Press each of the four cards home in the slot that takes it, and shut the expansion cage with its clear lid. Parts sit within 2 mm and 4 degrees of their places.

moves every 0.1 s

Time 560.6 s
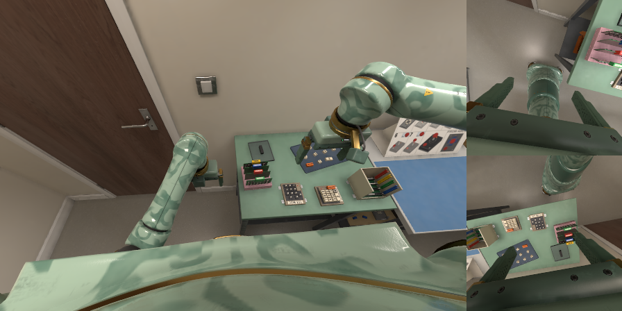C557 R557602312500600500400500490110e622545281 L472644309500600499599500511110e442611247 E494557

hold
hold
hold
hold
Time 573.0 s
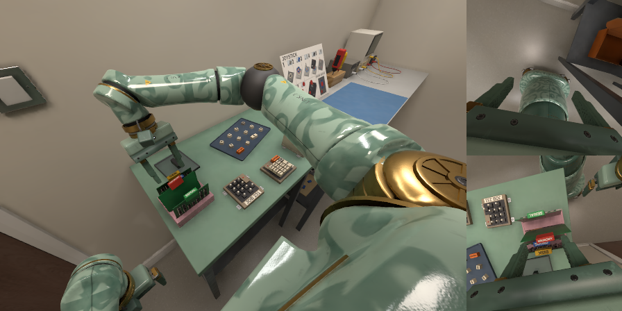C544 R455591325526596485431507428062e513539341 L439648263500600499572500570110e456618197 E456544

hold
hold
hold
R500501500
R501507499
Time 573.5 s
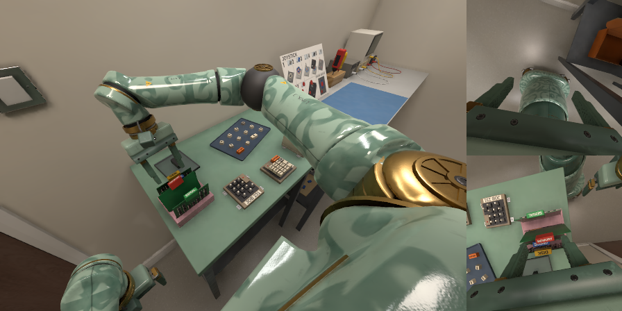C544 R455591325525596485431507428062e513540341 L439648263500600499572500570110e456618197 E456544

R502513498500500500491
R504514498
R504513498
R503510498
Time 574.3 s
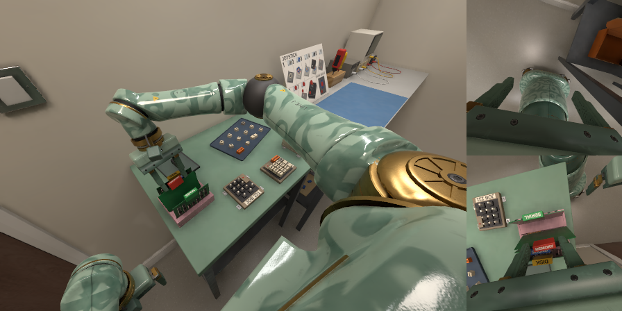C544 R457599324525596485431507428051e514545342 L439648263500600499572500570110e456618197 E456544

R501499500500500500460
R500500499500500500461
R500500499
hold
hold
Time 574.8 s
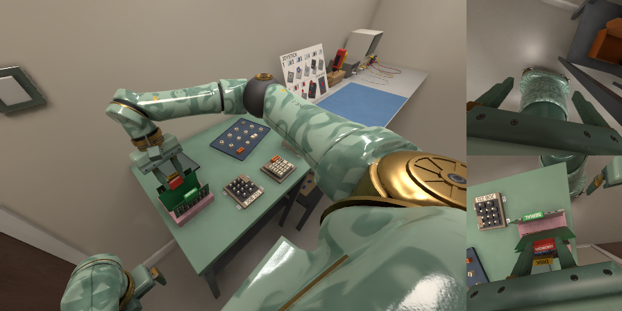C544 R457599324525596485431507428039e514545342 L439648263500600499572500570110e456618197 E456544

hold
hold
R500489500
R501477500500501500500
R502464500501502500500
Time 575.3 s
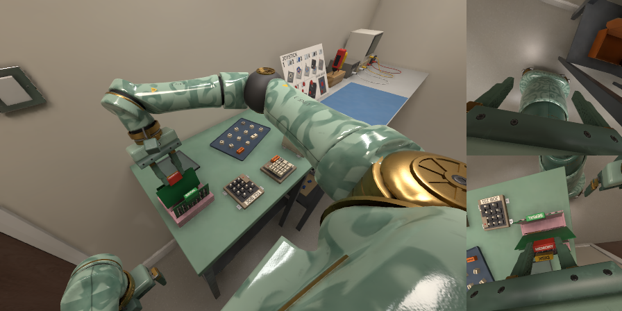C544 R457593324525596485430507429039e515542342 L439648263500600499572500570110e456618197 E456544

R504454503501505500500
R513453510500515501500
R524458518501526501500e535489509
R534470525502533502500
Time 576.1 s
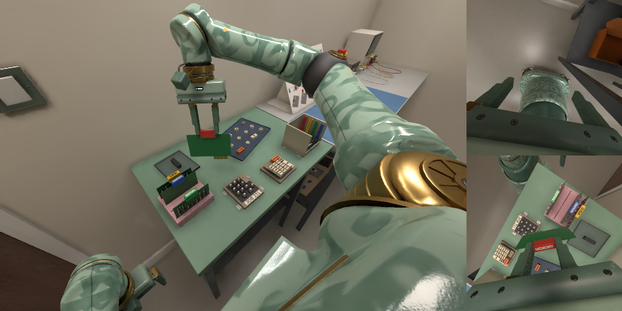C544 R483569344503598479401505510039e548535347 L439648263500600500572500570110e456618197 E456544

R545500534504539500500
R545500534504539499500
R545500534504539498500
R544499534504539498500
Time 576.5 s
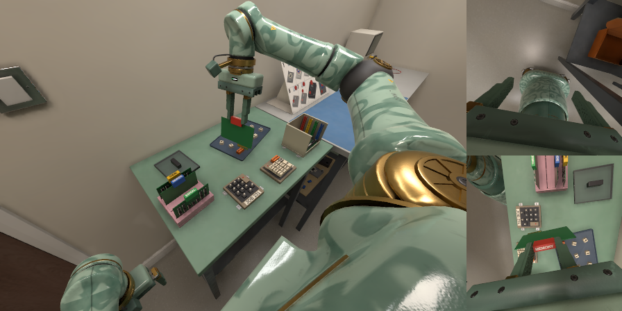C544 R500570357494599484419504559039e569538342 L439648263500600500572500570110e456618197 E456544

R545499535504540498500
R546500534503539497500
R546500534503538496500
R546499535503538496500
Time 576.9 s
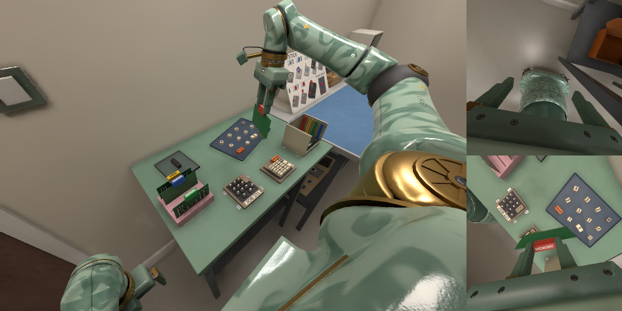C544 R523570375491599495476503597039e582538336 L439648263500600499572500570110e456618197 E456544

R546499534502538496500
R546500533502539496500
R547500534501540495500
R547500534500539495500
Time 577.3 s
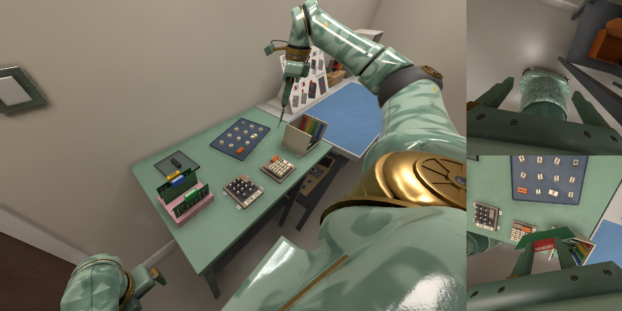C544 R541570388494600499528502596039e586538334 L439648263500600500572500570110e456618197 E456544

R546500533500538496500
R544502531501531496500
R540504529500523496500
R530505522500513498500
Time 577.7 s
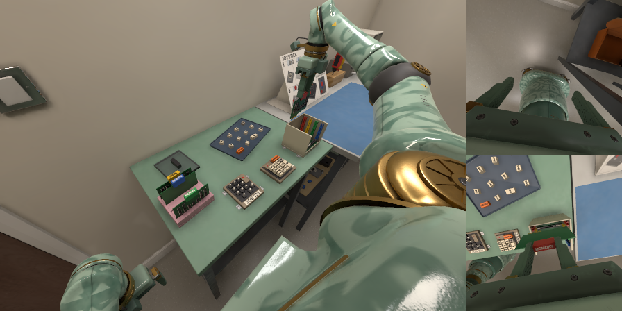C544 R561571402499600500570501571039e582537336 L439648263500600500572500570110e456618197 E456544

R518506514501504499500
R508503506
hold
R499499500
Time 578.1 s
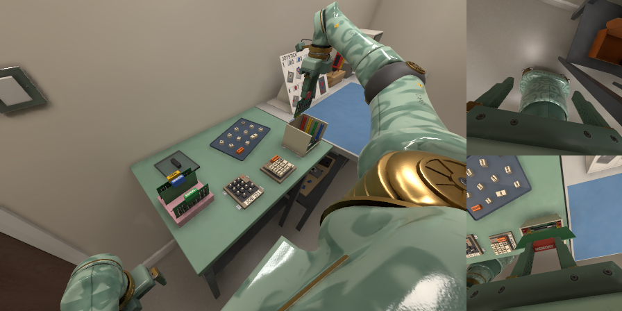C544 R566573406500600500573500568039e580537337 L439648263500600499572500570110e456618197 E456544

hold
R499501499
R498506497500501501500
R497511495
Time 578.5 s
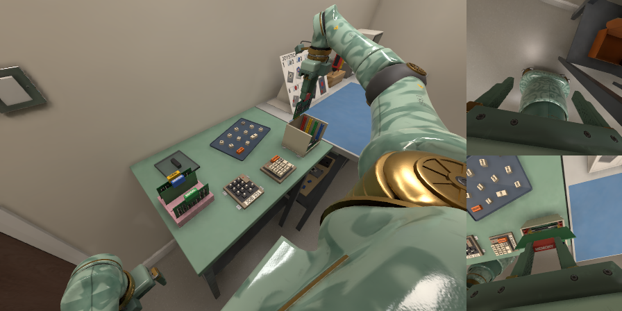C544 R566575405499600500574500568039e581538337 L439648263500600499572500570110e456618197 E456544

R498513496500500501500
R499513497
R500512499
R500512499
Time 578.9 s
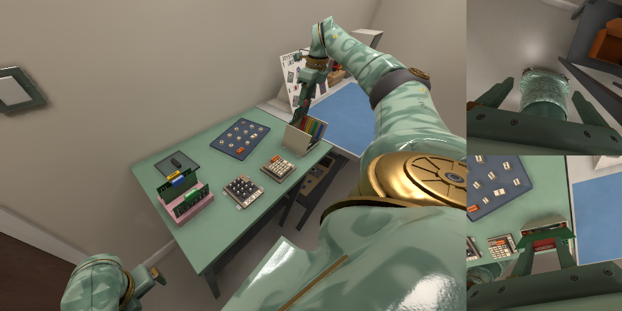C544 R565581404498600500574501568039e583540335 L439648263500600499572500570110e456618197 E456544

R499512499
R500513500
R500514500
R500515499
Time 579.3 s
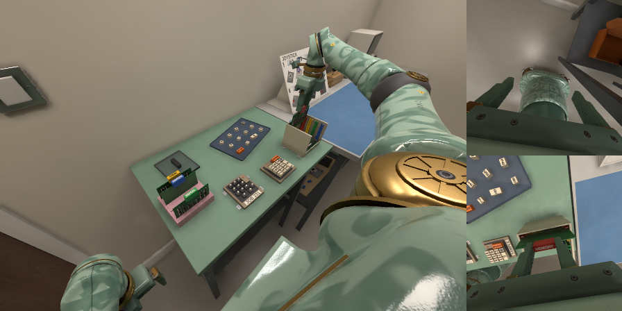C544 R565587404499600500573501568039e584541335 L439648263500600499572500570110e456618197 E456544

R500520499
R500524500
R500524500
R500521499
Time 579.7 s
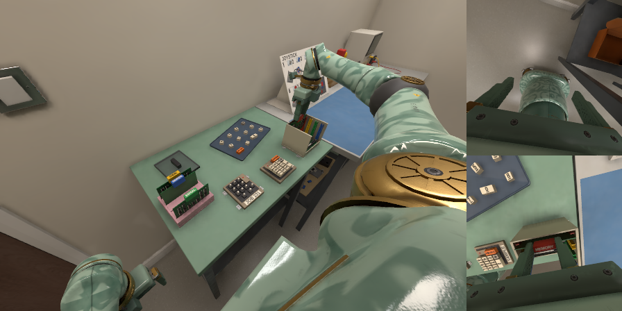C544 R565598404499600500574501568039e585544334 L439648263500600499572500570110e456618197 E456544

R499517499
R499512499
R499510499
R499509499
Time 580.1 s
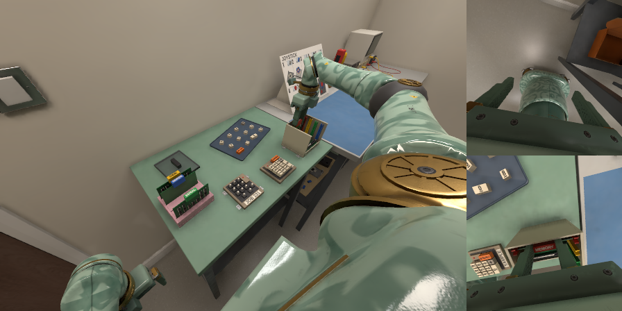C544 R565602405499600501574500568039e585545335 L439648263500600500572500570110e456618198 E456544

R499512499
R499516499
hold
hold
hold
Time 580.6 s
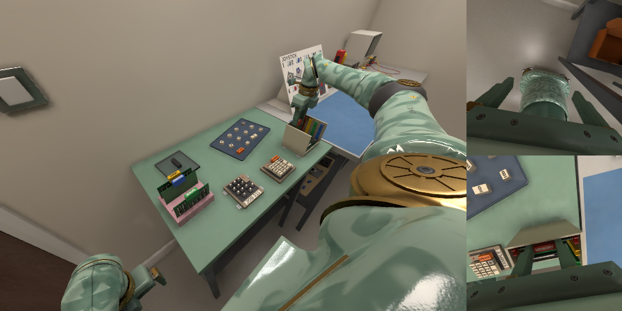C544 R565602405499600502574500568039e585545335 L439648263500600500572500570110e456618198 E456544

R499508500499500500500
R500501500500500500518
R500499500
hold
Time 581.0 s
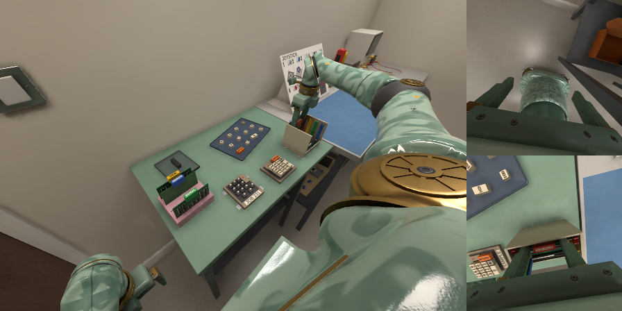C544 R565602405499600502574500568056e586545334 L439648262500600499572500570110e456618197 E456544

hold
hold
hold
R500490500
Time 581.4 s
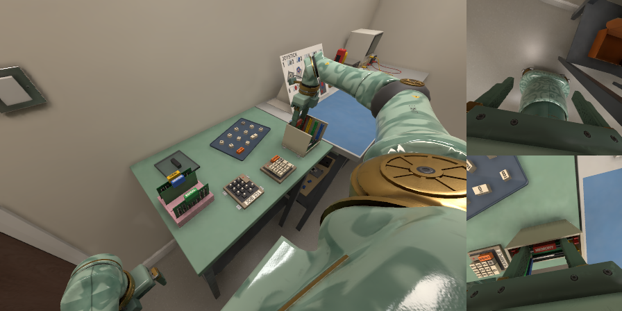C544 R565602405499600502574500568057e586545334 L439648263500600499572500570110e456618197 E456544

R499481498500500500505
R492480491
R483485483
R471490473
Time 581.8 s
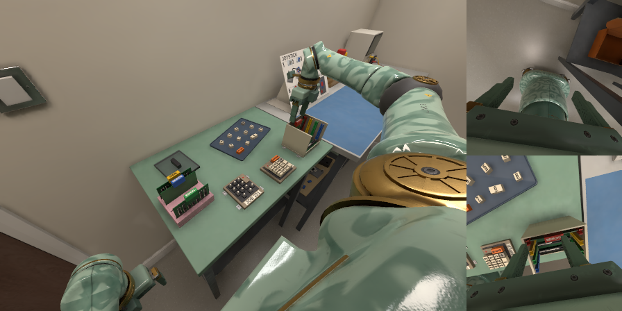C544 R562594401499600502574500568062e588543332 L439648263500600499572500570110e456618197 E456544

R461494465500500501500
R456496460500499501500
R454498457
R453499457
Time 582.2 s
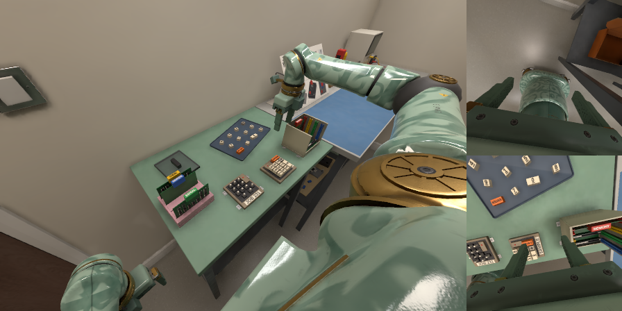C544 R543593384499600503573499568062e593541329 L439648263500600499572500570110e456618198 E456544

R453500457500499501500
R453500457
R453500457
R452500457499499502500e482504514
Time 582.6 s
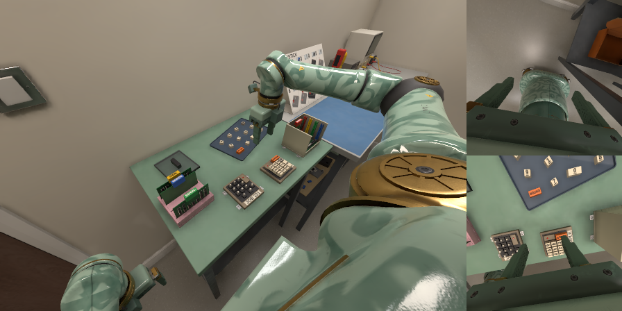C544 R520593363499600504572499569062e589543332 L439648263500600499572500570110e456618198 E456544

R452500457e476503516
R453499457
R454500457
R453500457499499501500
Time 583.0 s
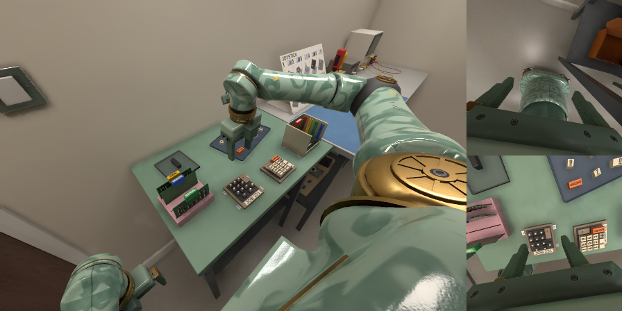C544 R503592346498600504572499569062e576545339 L439648263500600499572500570110e456618198 E456544

R452500457
R454500458
R455501458500499501500
R457503461
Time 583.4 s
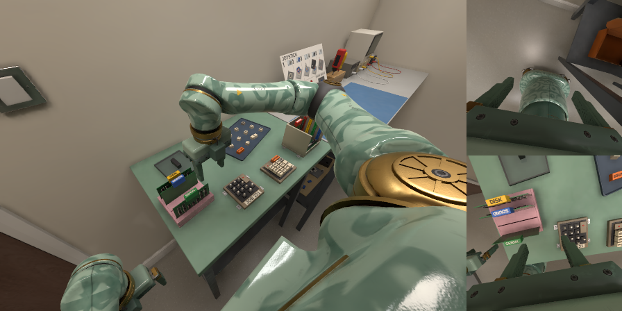C544 R480593326497600504571499571062e552549346 L439648263500600499572500570110e456618197 E456544

R462504465
R473505474
R484506484
R493504493
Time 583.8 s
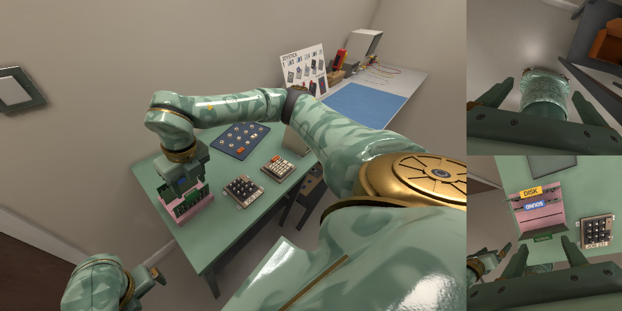C544 R470595316497600504571499570062e535553346 L439648263500600499572500570110e456618198 E456544

hold
R500500500
hold
R500501500500500500491
R500509500
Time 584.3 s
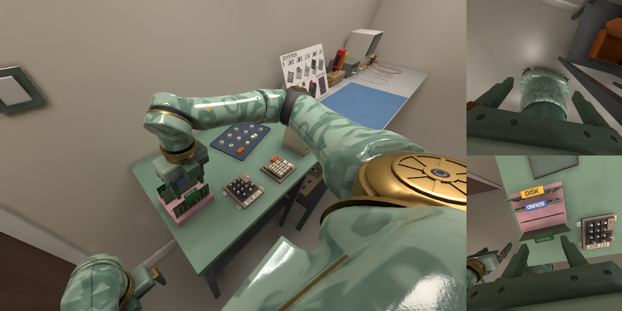C544 R469596316497600504571500570053e535553346 L439648263500600499572500570110e456618197 E456544

R499517501
R499518501
R499515500
R500508500
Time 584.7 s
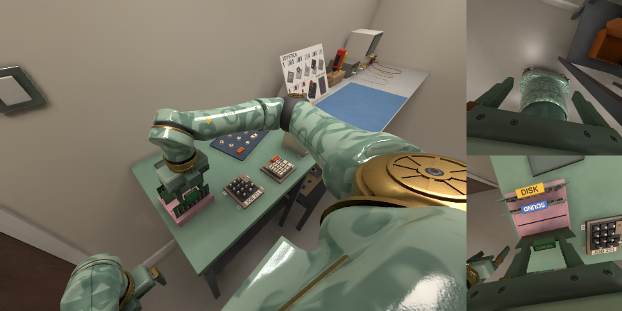C544 R468603316497600503571500571053e535557345 L439648263500600499572500570110e456618197 E456544

hold
hold
R500499500500500500460
R500499500500500500460
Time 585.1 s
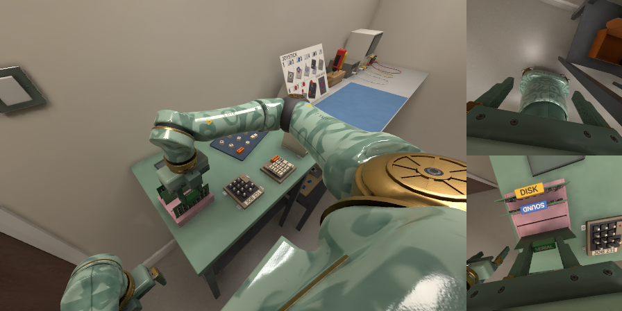C544 R468604316497600503571500570039e535557345 L439648263500600499572500570110e456618197 E456544

R500500500500500500460
R500500499500500500490
R500500499500500501490
R501500500500500501490
hold
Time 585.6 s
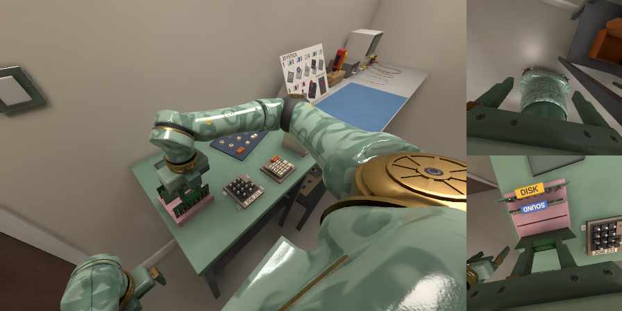C544 R468604316497600504571500571039e535557345 L439648263500600499572500570110e456618197 E456544

hold
R500500500500500500500
hold
hold
R501490499
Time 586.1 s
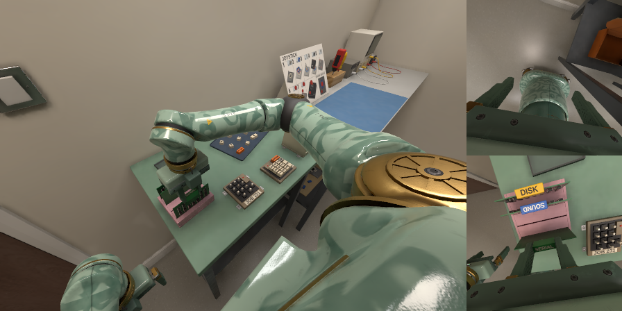C544 R468603316497600503571500571039e535557345 L439648263500600499572500570110e456618197 E456544

R501478499
R502463499
R505453501
R514453508
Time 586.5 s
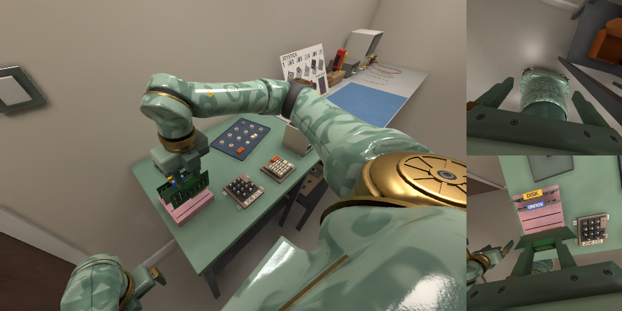C544 R470586317496600504571500571039e535549346 L439648263500600499572500570110e456618198 E456544

R525458517
R537468526
R545479533500501499500
R548488536
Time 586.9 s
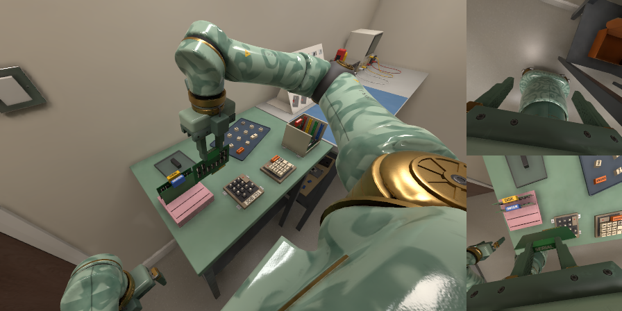C544 R487574329496600503571500570039e553540346 L439648263500600499572500570110e456618197 E456544

R549494537500501499500
R550499537500501499500
R551500537
R550500537500501499500
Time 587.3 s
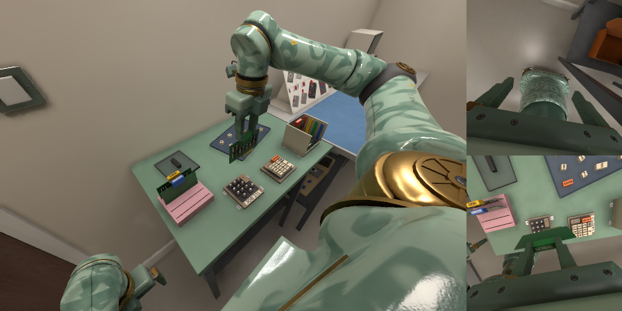C544 R506573343496600502572501570039e578538338 L439648263500600500572500570110e456618197 E456544

R550500537
R550501537500501498500
R551501538
R551501538
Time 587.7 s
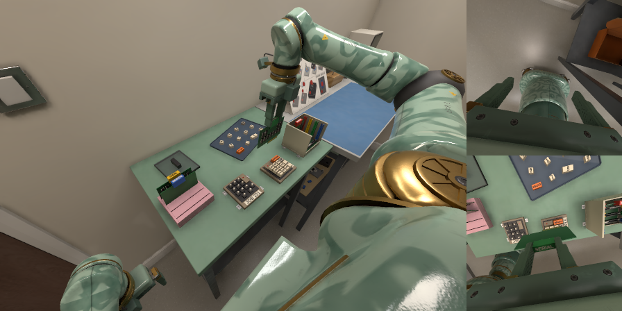C544 R528573359497600501573501569039e592539329 L439648263500600500572500570110e456618197 E456544

R551501538500501499500
R551500537
R551500537
R551501537500500498500
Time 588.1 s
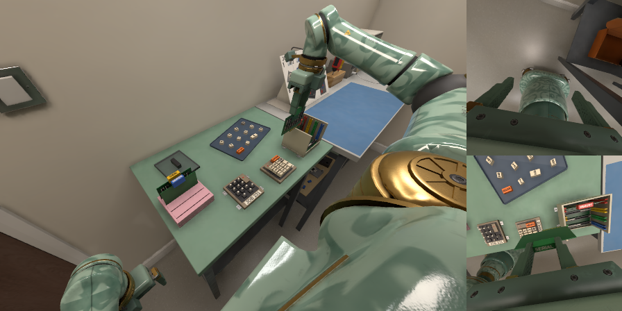C544 R552573378497600500573502568039e598538324 L439648263500600500572500570110e456618197 E456544

R550502537500501498500
R547503534
R541505530
R531506522500500498500
